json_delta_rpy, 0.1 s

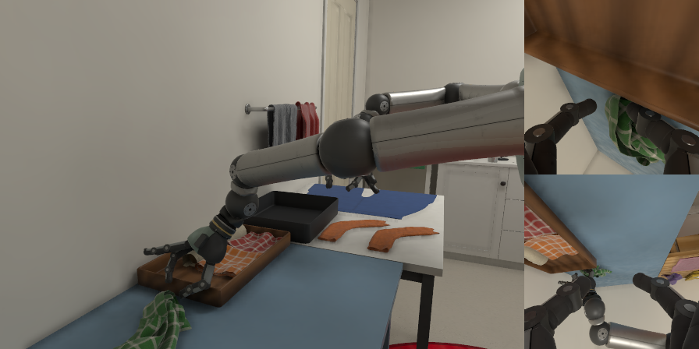R 541 -167 216, 11 69 -71, -99 17 1, 43, tips 0 -31 145, 23 101 131, 0 30 147, -23 103 129. L 792 269 51, 47 45 -76, -87 11 -48, 31, tips 0 25 145, 23 -103 129, 0 -23 147, -23 -100 131. Camera 283 869 448, 43 -88 -19, -90 -44 0

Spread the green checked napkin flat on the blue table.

{"right": {"grip": 0.35}, "left": {"position": {"x": 4.0, "y": 1.6, "z": -3.7}}}
